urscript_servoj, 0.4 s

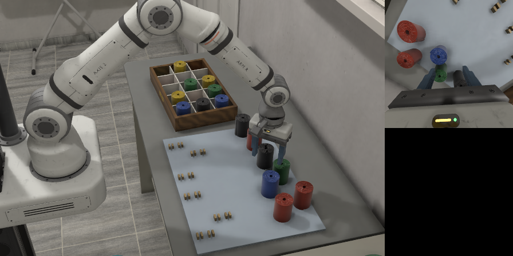R joints 9 42 93 1 44 -56, 636 -88 900, 0 1 -100, -72 69 0, 67. Torso joints 521. Base. Camera 178 -1071 1804, 19 78 -60, 97 -24 -1
servoj([0.1551, 0.7377, 1.6313, 0.0136, 0.7711, -0.9717])
rq_move(99)
set_torso([0.521])
set_base([0.000, 0.000, 0.0000])

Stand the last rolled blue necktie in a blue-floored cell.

servoj([0.2181, 0.7822, 1.5971, -0.0001, 0.7582, -1.0452])
